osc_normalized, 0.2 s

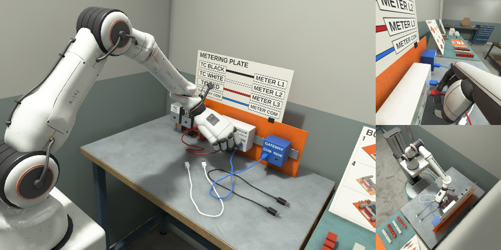R 764 -101 77, 49 -9 -87, -18 -98 -1, 2, tips 25 49 155, 26 81 157, 9 64 89, -14 61 79, -31 60 72. Base. Camera -101 -543 596, 72 55 -42, 63 -77 8

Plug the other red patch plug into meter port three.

[0.001, -0.005, -0.010, 0.000, 0.000, 0.000, 1.00, 0.006, 0.019, -0.001, 0.006, -0.019, -0.005, 0.000, 0.000, 0.000, 0.000, 0.000, 0.000, 0.000, 0.000, 0.000, 0.000, 0.000, 0.000]
